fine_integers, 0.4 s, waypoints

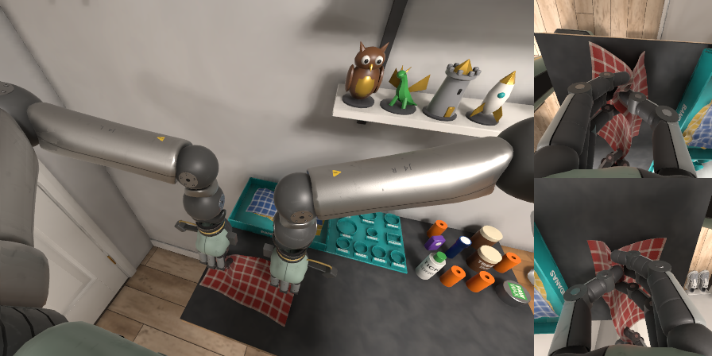R 373 53 81, 2 0 -100, -100 0 -2, 0, tips 0 -9 143, 23 -5 143, 0 7 147, -23 -7 143. L 376 231 81, 2 0 -100, 100 0 2, 0, tips 0 4 142, 23 -1 144, 0 -12 147, -23 -1 143. Base. Camera 133 28 649, 69 22 -69, 31 -95 0
37282,5349,8084,-22177,22094,-221,0,0,-926,14319,2303,-530,14302,0,655,14723,-2303,-650,14320,37647,23089,8097,22144,22041,198,0,0,421,14222,2303,-117,14368,0,-1173,14737,-2303,-91,14335,0,0,0

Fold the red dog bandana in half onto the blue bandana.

37868,5120,11517,-21995,21931,-606,49,0,151,13828,2303,-481,14289,0,-446,14238,-2303,-674,14315,38197,22907,11266,21955,21853,666,0,0,-488,13728,2303,12,14271,0,36,14284,-2303,65,14303,8,5,-1
